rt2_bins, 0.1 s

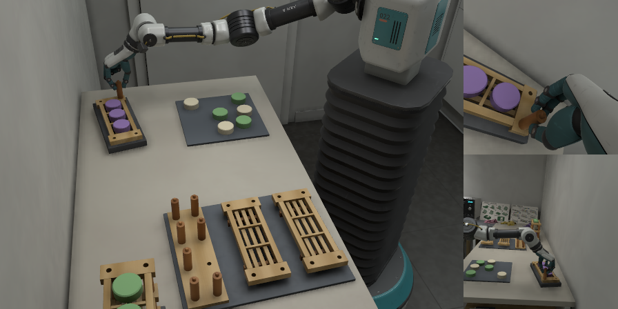R 452 -756 90, 3 -2 -100, 77 -63 4, 12, tips 15 31 124, 24 60 125, 6 57 126, -10 43 55, -22 42 50. Base. Camera 1364 429 912, -63 -48 -61, -61 79 1

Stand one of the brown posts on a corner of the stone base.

0 128 128 129 128 128 128 206 128 126 128 128 130 128 128 130 128 128 128 128 128 128 128 128 128 128
